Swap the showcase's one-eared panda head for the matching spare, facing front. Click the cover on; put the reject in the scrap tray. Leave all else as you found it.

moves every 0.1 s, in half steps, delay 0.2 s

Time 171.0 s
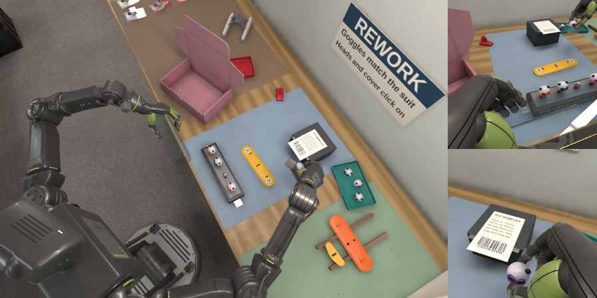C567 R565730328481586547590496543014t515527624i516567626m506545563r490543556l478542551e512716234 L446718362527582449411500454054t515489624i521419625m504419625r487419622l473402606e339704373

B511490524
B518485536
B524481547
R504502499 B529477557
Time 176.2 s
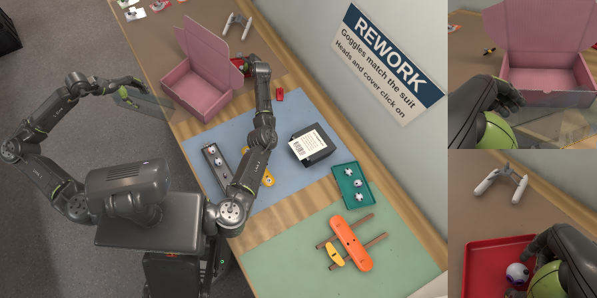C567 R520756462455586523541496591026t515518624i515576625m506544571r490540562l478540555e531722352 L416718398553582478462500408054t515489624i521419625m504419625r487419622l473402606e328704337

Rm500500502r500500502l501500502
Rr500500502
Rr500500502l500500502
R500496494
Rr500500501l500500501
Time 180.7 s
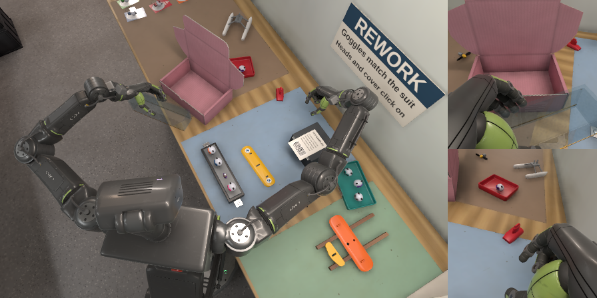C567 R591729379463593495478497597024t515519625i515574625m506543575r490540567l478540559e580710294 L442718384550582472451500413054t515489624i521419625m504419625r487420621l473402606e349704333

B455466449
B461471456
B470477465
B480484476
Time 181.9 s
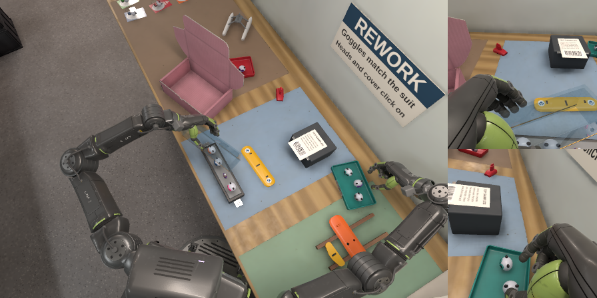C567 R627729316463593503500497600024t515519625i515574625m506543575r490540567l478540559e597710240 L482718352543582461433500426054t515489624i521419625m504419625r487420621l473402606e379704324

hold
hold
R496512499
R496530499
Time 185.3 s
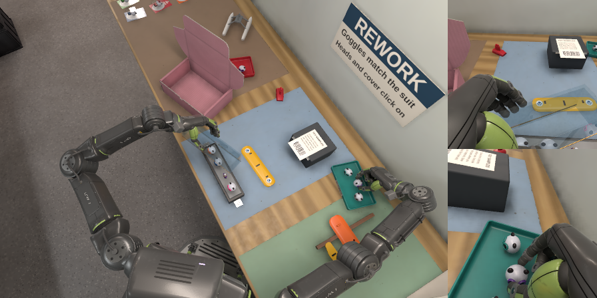C567 R628755320462592501493496600012t515528624i515566625m506543573r490540565l479540559e593716250 L483718352543582462433500426054t515489624i521419625m504419625r487420621l473402606e379704324

Ri503482494m500500497r500500497
Rm500500497r500500497l500500498
Rm500500497r500500497l500500498
R497496497
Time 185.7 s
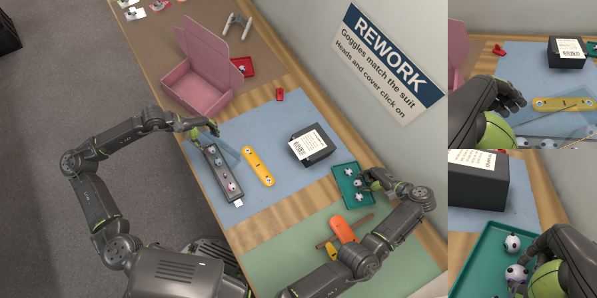C567 R628755320462592501493496600011t515529624i516565625m506544570r490540562l479540556e593716250 L483718352543582462433500426054t515489624i521419625m504419625r487420621l473402606e379704324

R497484497t501519494m500500497r500501497l500501498
R497468497
R495446496m500500497r500501497l500501498
R491432495
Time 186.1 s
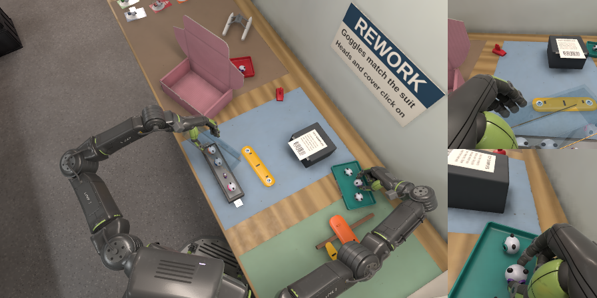C567 R628750320462592501493496600011t515529624i516565625m507544566r490541558l479541553e593714250 L483718352543582462433500426054t515489624i521419625m504419625r487420621l473402606e379704324

R486424491
R482428485t502518494m500501498r499501499l500501499
R484446486
R486466491500498500500
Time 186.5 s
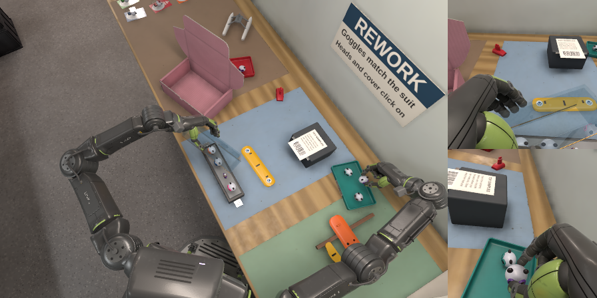C567 R626735319462593501493496600011t515529624i516566625m507544563r490542556l478542551e595711246 L483718352543582462433500426054t515489624i521419625m504419625r487420621l473402606e379704324

R491484495
hold
hold
hold
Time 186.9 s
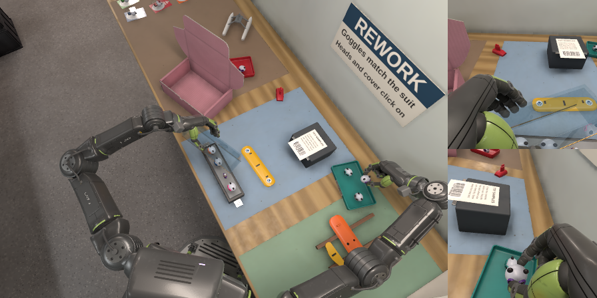C567 R625733318462593501492496600011t515529624i516566625m507545563r490542556l478542551e595710245 L483718352543582462433500426054t515489624i521419625m504419625r487420621l473402606e379704324

hold
B498505497
B495515491
B492526484
B490535478
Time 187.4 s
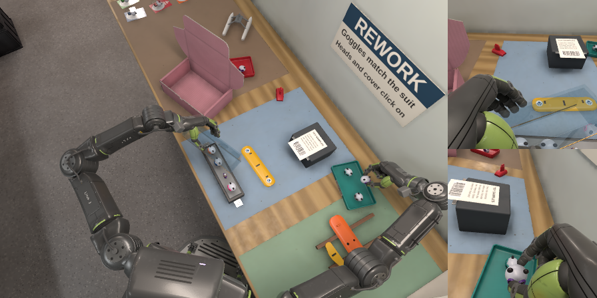C567 R624733316462592501493496600011t515529624i516566625m507545563r490542556l478542551e593710244 L483718352542582461432500426054t515489624i521419625m504419625r487420621l473402606e377704325

B487544473
B485552469
B483558465
B482561462
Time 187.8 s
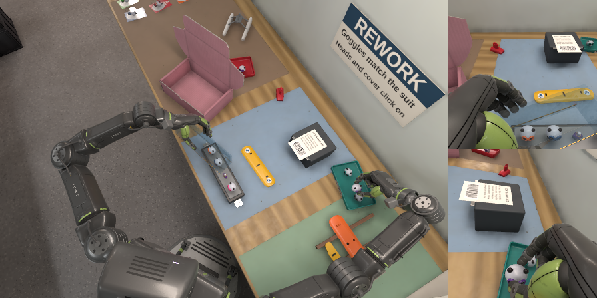C567 R611733307462593504501496600011t515529624i516566625m507545563r490542556l478542551e575711237 L472718353540582458427500432054t515489624i521419625m504419625r487420621l473402606e366704335

B482562461
B483562462
R501500498 B483562462
B483558464
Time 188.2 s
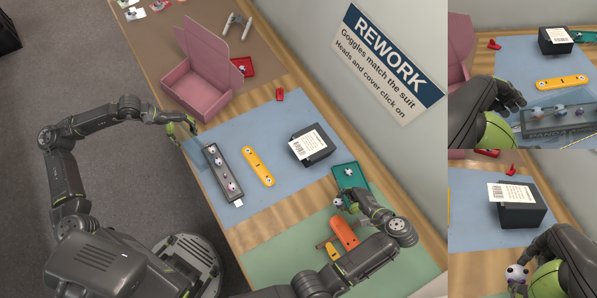C567 R591733294463593508512496599011t515529624i516566625m507545563r490542556l478542551e548710229 L459718356534582454419500441054t515489624i521419625m504419625r487420621l473402606e352704350

B485552468
Rt503518495r500501499 B487545472
B489537477
R506502496 B491528483
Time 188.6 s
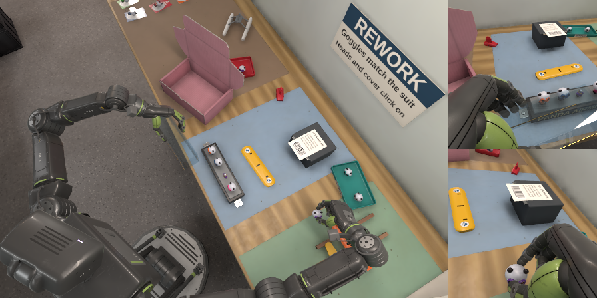C567 R571732285464593512523496597011t516529624i516565625m507545563r490542556l478542551e524710225 L447718361529581450414500450054t515489624i521419625m504419625r487420621l473402606e341704365

B495517490
hold
hold
hold
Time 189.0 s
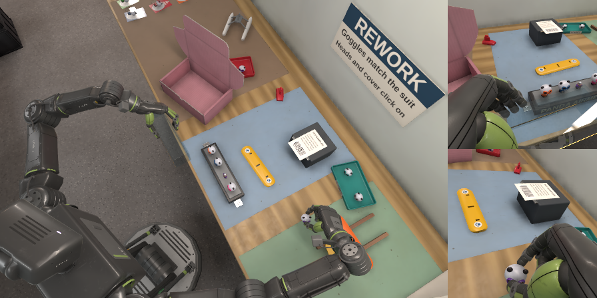C567 R566732283465593513525496597011t517529624i516565625m507545563r490543556l478542551e515710225 L444718363528581449412500452054t515489624i521419625m504419625r487420621l473402606e338704371

Lt500457488m501514497r501506499
hold
hold
hold
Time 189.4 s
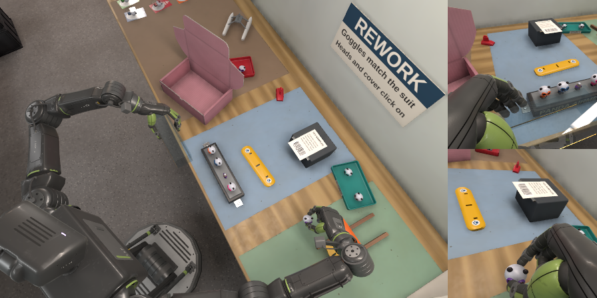C567 R568733283464592513525496597011t517529624i516565625m507545563r490543556l478542551e515710224 L445718362528582449412500452054t514489624i521419625m504419625r488419621l473402606e338704370

hold
Lt503457488
hold
R494498500
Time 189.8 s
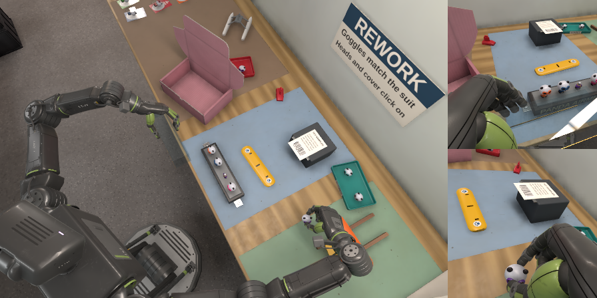C567 R567733283464593513525496597011t517529624i516565625m507545563r490543556l478542551e515710224 L445718362528582449412500452054t513489624i521419625m504419625r488419621l473402606e338704370

R481496506500506500500
R467496516500514500500
R449494525500524500500
R436492533500530500500 Lt504457488
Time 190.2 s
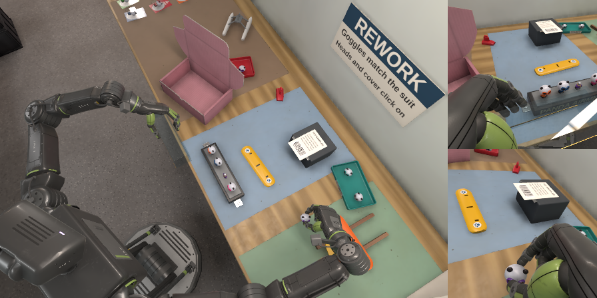C567 R563732286466593515532496595011t517529624i516565625m507545563r490543556l478542551e515715220 L445718362528582449412500452054t513489624i521419625m504419625r488419621l473402606e338704371

R426492539502532501500
R420492545502534501500
R417492546502536501500t500518494
R418492544500536500500
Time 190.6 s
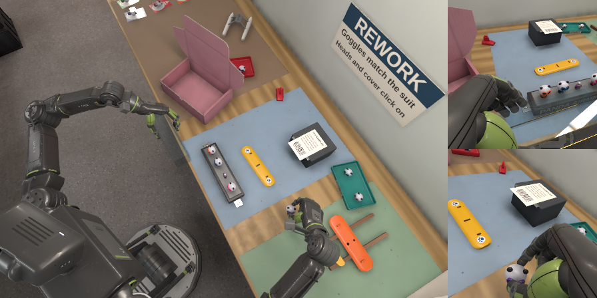C567 R550731293470593522552496585011t517529624i516565625m507545563r490543556l478542551e513723208 L445718362528582449412500452054t514489624i521419625m504419625r488419621l473402606e338704371

R420492545500534500500
R420490545501534503500
R420490545501536503500e504498531
R422490544502536501500
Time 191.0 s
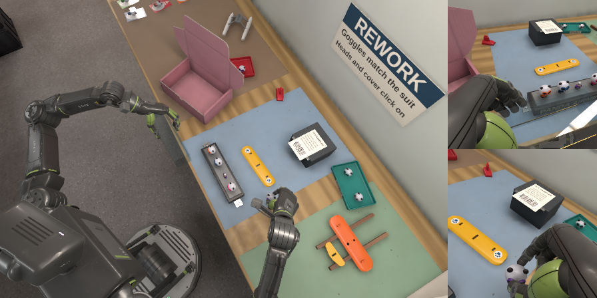C567 R534730304477593529572496569011t516529624i516566625m507545563r490543556l478542551e513725208 L445718362528582449412500452054t514489624i521419625m504419625r488419621l473402606e338704371

R422490544500536500500
R420492543499536502500
R420492543499536502500 Lt504457488r500506499
R422492544500534500500
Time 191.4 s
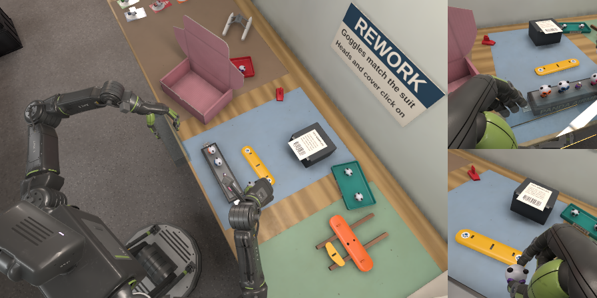C567 R517729314485593535588497547011t516529624i516566625m507545563r490543556l478542551e514725220 L445718362528582449412500452054t514489624i521419625m504419625r488419621l473402606e338704371

R425494542500534500500e486488599
R432502539500532500500e484474587
R449512527500522500500e490470554
R470520515500512500500e496478526
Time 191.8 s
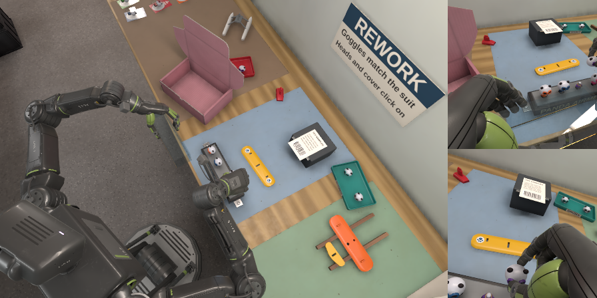C567 R502729324494593537597497523011t516529624i516566625m507545563r490543556l478542551e511722240 L444718362528582449412500452054t516489624i521419625m504419625r488420621l473402606e338704371

R486528504e501486504
R494530500e505488491
R499528497e503496491
R499526497e500510494
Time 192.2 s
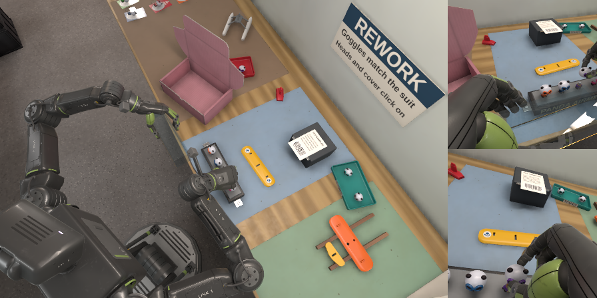C567 R497734327497593537598496518011t516529624i516566625m507545563r490543556l478542551e511718243 L444718362528582449412500452054t516489624i521419625m504419625r488420621l473402606e338704371

R499516497e499510497
R499506497e501502498
hold
hold
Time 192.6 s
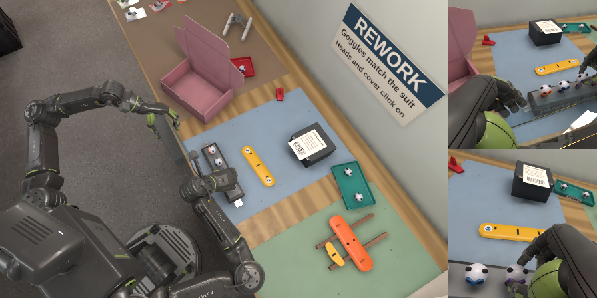C567 R497739327497593537598497518011t516529624i516566625m507545563r490543556l478542551e511719242 L444718362528582449412500452054t516489624i521419625m504419625r488420621l473402606e338704371

hold
hold
R501498496
R504498495
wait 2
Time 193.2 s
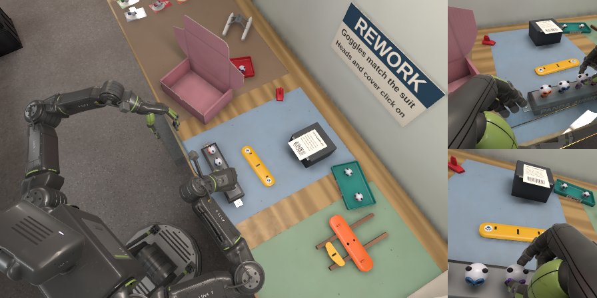C567 R497739326496593537598497518011t516529624i516566625m507545563r490543556l478542551e511719241 L444718363528582449412500452054t516489624i521419625m504419625r488420621l473402606e338704371

R499500497
R498504499
R498506499
R499508497
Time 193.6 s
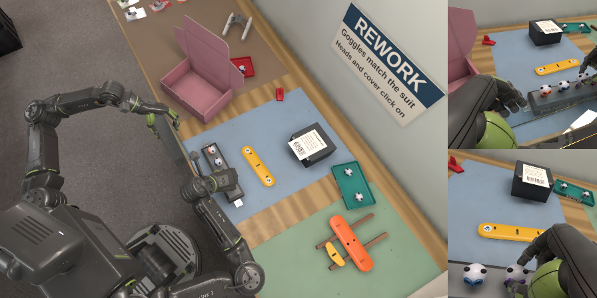C567 R497739327496593537598497518011t516529624i516566625m507545563r490543556l478542551e511719241 L444718362528582449412500452054t516489624i521419625m504419625r488420621l473402606e338704371

hold
R499502496
hold
R499500497t502518494
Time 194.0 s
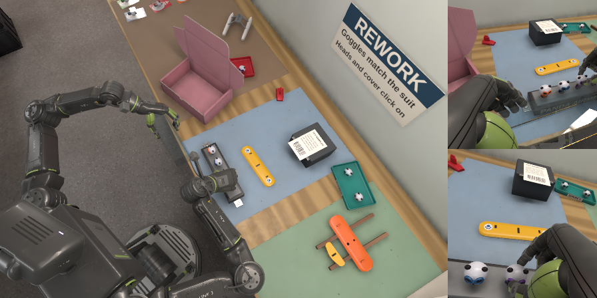C567 R497740327497593537598496518011t516529624i516566625m507545563r490543556l478542551e511720241 L444718362528582449412500452054t516489624i521419625m504419625r488420621l473402606e338704371

hold
R499502497
R499506496
R499512496
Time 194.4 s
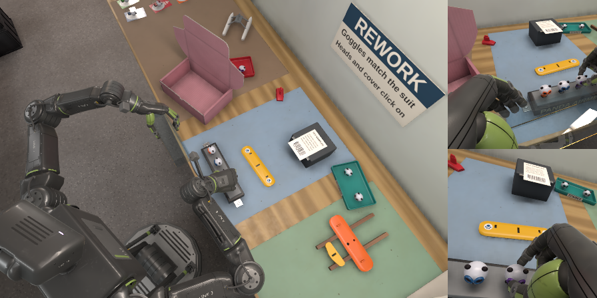C567 R497740327497593537598496518011t516529624i516566625m507545563r490543556l478542551e511720241 L444718362528582449412500452054t516489624i521419625m504419625r488420621l473402606e338704371

R497516495
R497514495
hold
hold
